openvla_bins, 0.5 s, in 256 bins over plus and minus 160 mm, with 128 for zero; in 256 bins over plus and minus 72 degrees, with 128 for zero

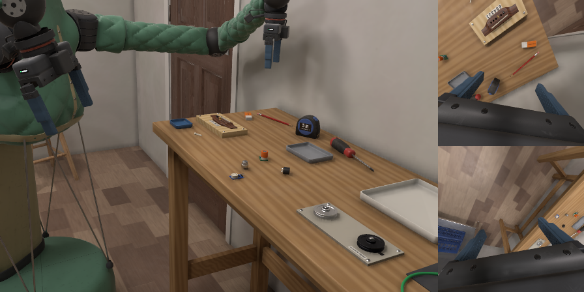R -280 -61 873, 27 87 42, 30 -49 82, 110. L 172 -273 1509, -3 94 35, 32 -33 89, 110. Camera 1288, 3 -94 -35

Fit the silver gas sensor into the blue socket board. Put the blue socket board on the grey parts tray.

141 145 138 131 125 116 255 128 128 128 128 128 128 255
